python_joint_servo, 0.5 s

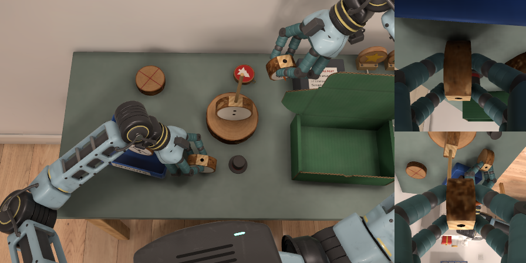R joints -29 122 49 88 -31 91 26, 445 -245 296, -1 55 -83, -100 -3 -1, 19, tips 19 -17 130, 19 18 131, -19 18 131, -19 -17 130. L joints 56 25 -58 110 -93 86 52, 363 -47 51, -22 -53 -82, 92 -39 0, 19, tips 19 15 130, 19 -20 131, -19 -19 131, -19 16 131. Torso joints 548. Base. Camera 88 17 975, 35 -9 -93, -21 -98 1
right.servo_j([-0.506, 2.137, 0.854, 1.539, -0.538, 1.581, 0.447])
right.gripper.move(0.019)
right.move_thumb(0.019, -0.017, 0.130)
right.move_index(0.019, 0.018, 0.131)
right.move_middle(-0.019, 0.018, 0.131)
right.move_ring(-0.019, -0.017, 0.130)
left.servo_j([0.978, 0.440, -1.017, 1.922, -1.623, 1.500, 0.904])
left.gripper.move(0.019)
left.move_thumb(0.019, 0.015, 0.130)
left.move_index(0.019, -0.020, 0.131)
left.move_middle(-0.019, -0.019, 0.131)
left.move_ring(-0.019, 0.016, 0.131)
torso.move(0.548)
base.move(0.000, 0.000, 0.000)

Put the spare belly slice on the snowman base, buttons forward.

right.gripper.move(0.004)
right.move_thumb(0.019, 0.010, 0.116)
right.move_index(0.019, -0.024, 0.101)
right.move_middle(-0.019, -0.021, 0.105)
right.move_ring(-0.019, 0.020, 0.108)
left.servo_j([1.188, 0.297, -0.943, 1.799, -1.532, 1.601, 1.062])
left.gripper.move(0.004)
left.move_thumb(0.019, -0.012, 0.115)
left.move_index(0.019, 0.021, 0.104)
left.move_middle(-0.019, 0.021, 0.105)
left.move_ring(-0.019, -0.022, 0.105)
